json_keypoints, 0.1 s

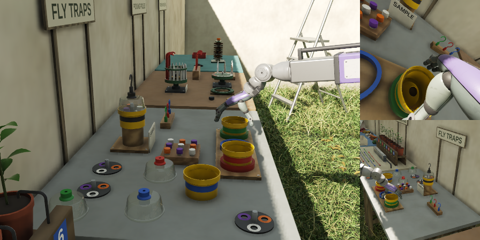R 672 -327 68, -1 1 -100, 94 -34 -2, 93, tips 14 -23 116, 22 116 111, 4 117 115, -12 118 112, -28 112 90. Base. Camera 833 1066 521, 3 -95 -30, -100 -4 0
{"arm": {"points": [673.2, -328.1, 188.1, 618.3, -307.6, 69.1, 724.8, -345.8, 67.2], "thumb": [14.5, -22.7, 115.6], "index": [21.5, 116.3, 111.0], "middle": [3.8, 117.0, 115.4], "ring": [-12.1, 118.0, 111.7], "little": [-28.2, 112.5, 90.1]}, "base": [0.0, 0.0, 0.000]}

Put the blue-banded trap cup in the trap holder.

{"arm": {"points": [681.7, -299.3, 196.3, 626.9, -278.8, 77.3, 733.3, -317.0, 75.4], "thumb": [14.5, -22.8, 115.6], "index": [21.5, 116.3, 111.1], "middle": [3.8, 117.7, 115.9], "ring": [-12.1, 118.3, 111.4], "little": [-28.0, 112.7, 90.0]}, "base": [-0.1, 0.1, 0.000]}
